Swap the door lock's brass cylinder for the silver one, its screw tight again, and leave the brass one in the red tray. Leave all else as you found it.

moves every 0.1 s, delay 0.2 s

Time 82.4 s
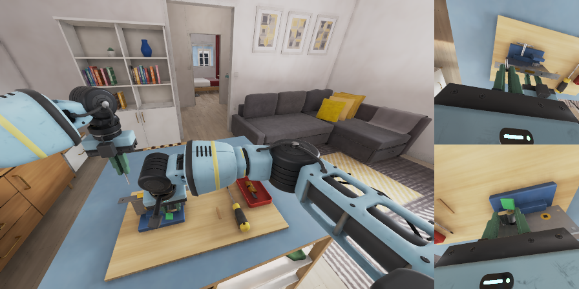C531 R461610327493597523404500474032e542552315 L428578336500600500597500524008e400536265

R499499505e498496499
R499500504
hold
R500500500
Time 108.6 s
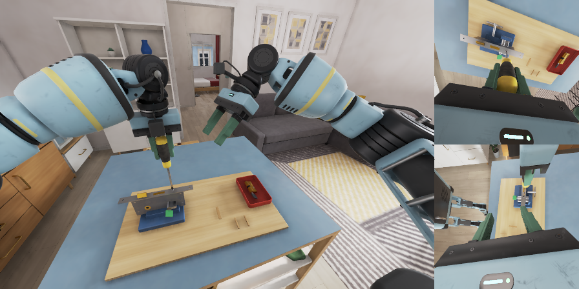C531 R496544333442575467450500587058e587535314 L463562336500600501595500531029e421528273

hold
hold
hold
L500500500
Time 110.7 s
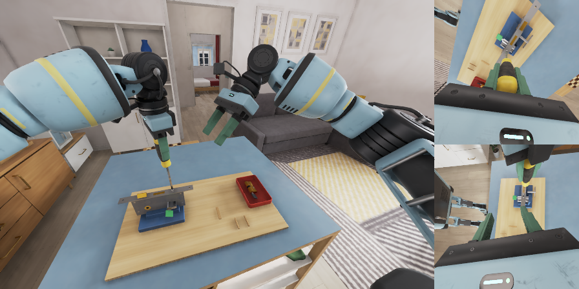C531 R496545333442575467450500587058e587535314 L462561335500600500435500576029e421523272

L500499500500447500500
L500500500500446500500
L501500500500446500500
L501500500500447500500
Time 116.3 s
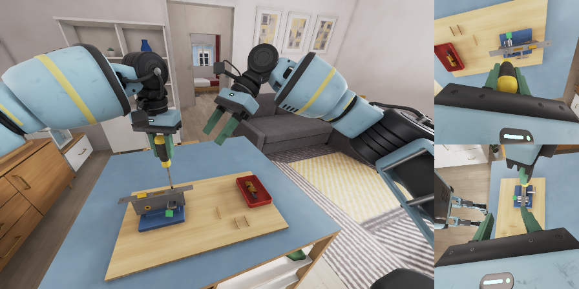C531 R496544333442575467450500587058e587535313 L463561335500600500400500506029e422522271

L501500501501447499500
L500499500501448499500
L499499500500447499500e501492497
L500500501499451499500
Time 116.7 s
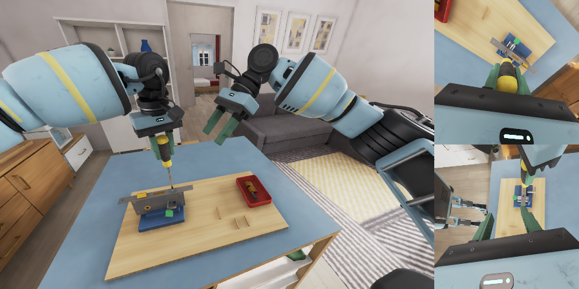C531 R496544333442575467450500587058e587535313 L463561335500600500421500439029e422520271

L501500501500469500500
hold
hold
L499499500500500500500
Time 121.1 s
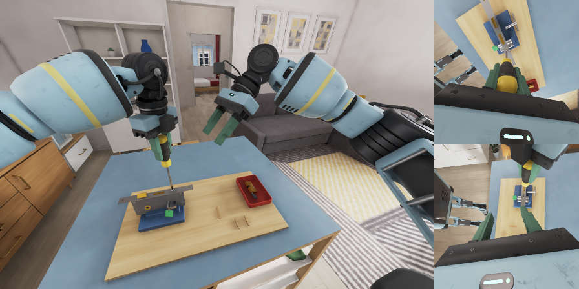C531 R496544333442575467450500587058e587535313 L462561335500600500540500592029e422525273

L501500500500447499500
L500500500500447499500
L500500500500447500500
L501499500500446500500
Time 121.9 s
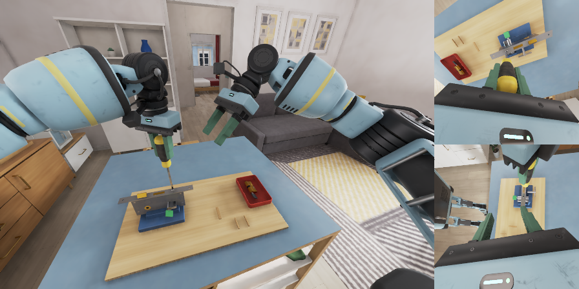C531 R496544333442575467450500587058e587535314 L463561335500600500403500525029e422522272

L500500500500447499500
L500500500501447499500e500492498
L500499500500447500500
L500499501500446500500
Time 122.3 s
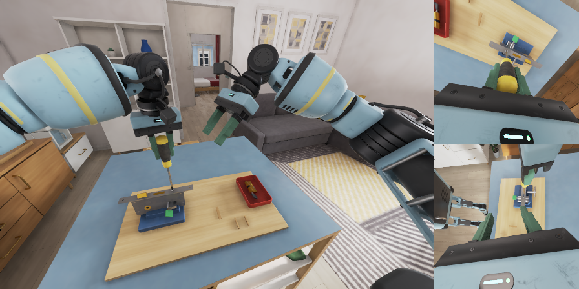C531 R496544333442575467450500587058e587535313 L463562335500600500415500448029e422521271

L501501501500450500500
L501503500500469499500
L500506500500493500500
L499505500500521500500
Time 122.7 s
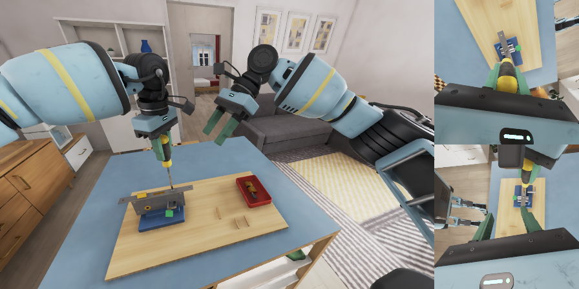C531 R496545333442575467450500587058e587535314 L463562335500600500469500405029e423518270

L500503500500543500500
L500503500500552500500
L500503500499553501500
L499503499499554500500
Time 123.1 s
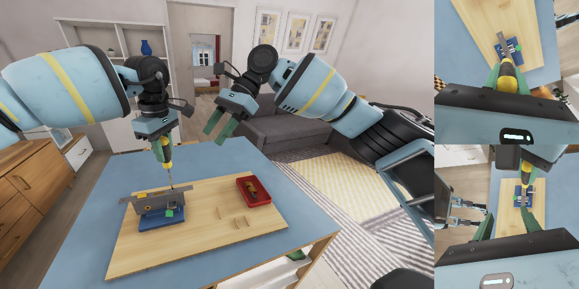C531 R496545333442575467450500587058e587535314 L463563335500600501455501411029e422519271

L499503499500554500500
L499503499500554500500
L499503500499555500500
L499503500499554500500
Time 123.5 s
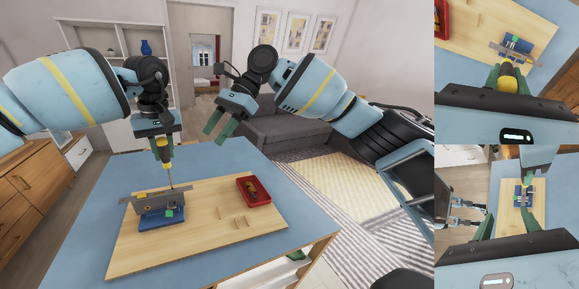C531 R496545333442575467450500587058e587535314 L463563335500600501405500470029e421522271

L499503500499554501500
L499503500499555501500
L499503500499554500500
L499503500499554500500
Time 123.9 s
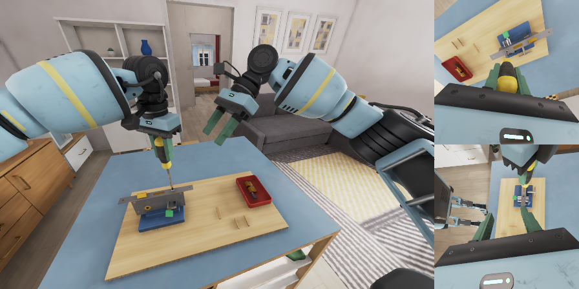C531 R496545333442575467450500587058e587535314 L463563335500600501412500548029e421524272

L499503500499554500500
L500503500499555501500
L500503500499555501500e501502501
L500503501499555500500
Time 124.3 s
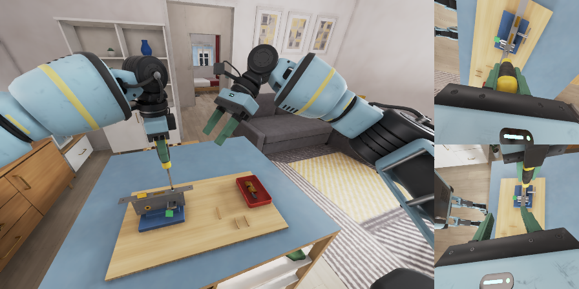C531 R496545333442575467450500587058e587535314 L462563335500600501474499597029e421526273

L499503501499555500500
L500503500499554500500
L500503500499554501500
L500503500499554501500
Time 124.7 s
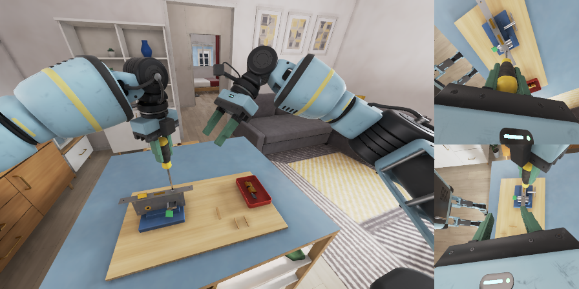C531 R496545334442575467450500587058e587535314 L462563336500600501544499590029e421527273

L500503500499554501500
L500503500499554500500
L500503500499550500500
L500503500499532501500
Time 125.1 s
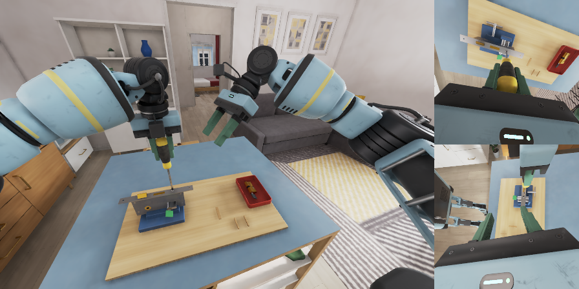C531 R496545334442575467450500587058e587535314 L463563336500600501598500520029e421528274

L500503500499512501500
L500503500
hold
hold
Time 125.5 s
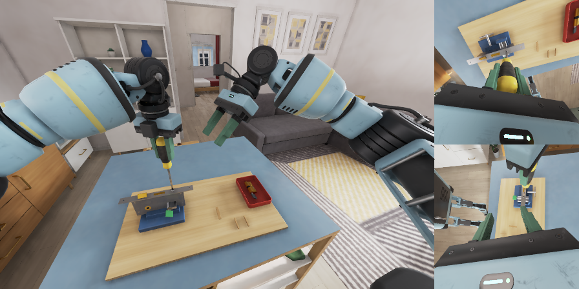C531 R496545334442575467450500587058e587535314 L463563336500600501596500473029e422529274

L500500500
L499497500500497500500
L499496499500478500500
L499497499500458500500
L500499500500449499500
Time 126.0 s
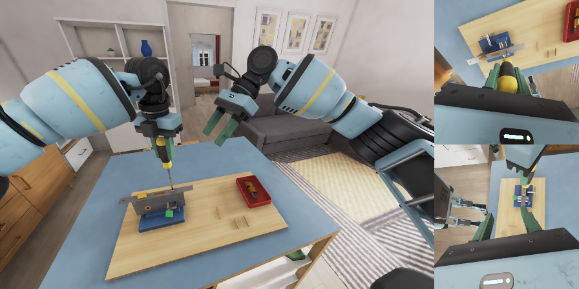C531 R496545333442575467450500587058e587535314 L463563336500600500597500475029e422529274

L500500500500447499500
L499500500500446499500
L499500499500447499500e497495497
L500500499500447500500
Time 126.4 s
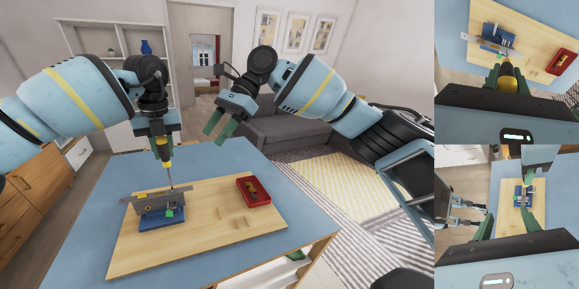C531 R496545334442575467450500587058e587535314 L462562336500600500590500544029e422528274

L500499499500446500500
L500498499500447499500
L500500499500447499500
L500500500500447500500
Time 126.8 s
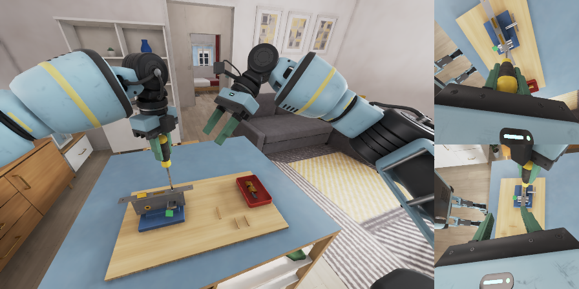C531 R496544333442575467450500587058e587535313 L463562335500600500539500592029e422525273

L500500500500447500500
L501500499500448500500
L500500499500447500500
L500500500500447499500
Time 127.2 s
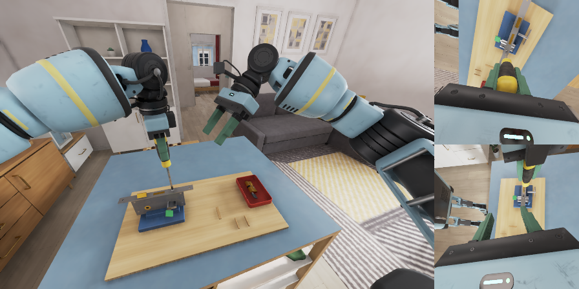C531 R496544333442575467450500587058e587535313 L463561335500600500452500588029e421524272

L501500500501446499500
L501499500500447500500e502493498
L501499500500447500500
L501500500500447499500
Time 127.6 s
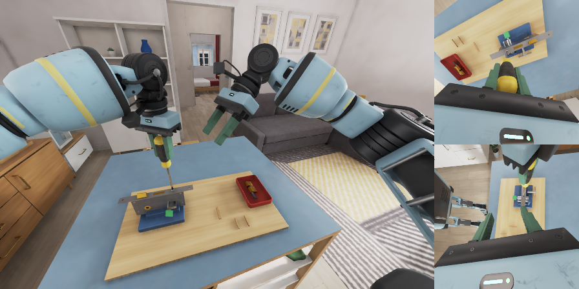C531 R496544333442575467450500587058e587535313 L463562335501600500403500525029e421523272

L500501500500447499500
L500499501500447500500
L500499501500446500500
L501500501500446499500
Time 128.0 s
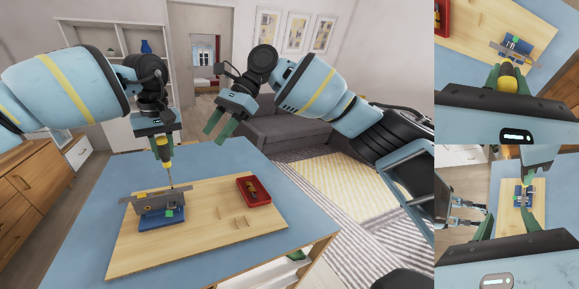C531 R496545333442575467450500587058e587535314 L463562335501600500415501448029e422521271

L501500500500450499500
L500503500500470500500
L500506500500494500500
L500505500500521500500
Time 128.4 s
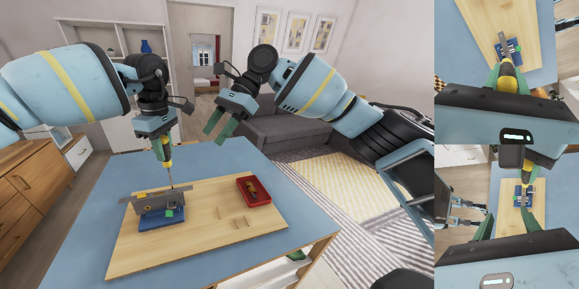C531 R496544333442575467450500587058e587535314 L463562335500600500477500403029e422519271

L500504500500542500500e499502501
L500503500499551501500
L500503500500554501500
L499503499500554500500
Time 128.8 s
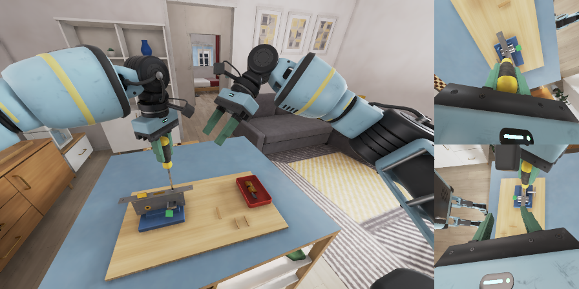C531 R496544333442575467450500587058e587535314 L463563335500600501455501411029e422519271

L499503500499554500500
L499503500499554500500
L499503500500554500500
L499503500500554500500
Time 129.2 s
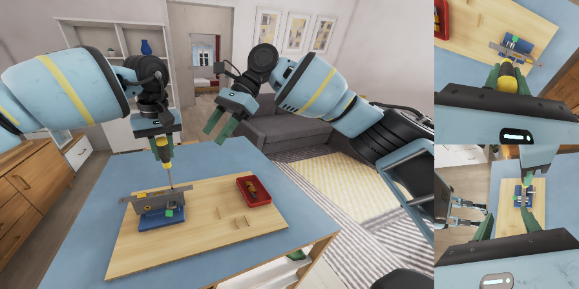C531 R496544333442575467450500587058e587535314 L463563335500600500405500470029e422521271

L499503500500554500500
L499503500499555501500
L500503500499554501500
L500503500499554500500
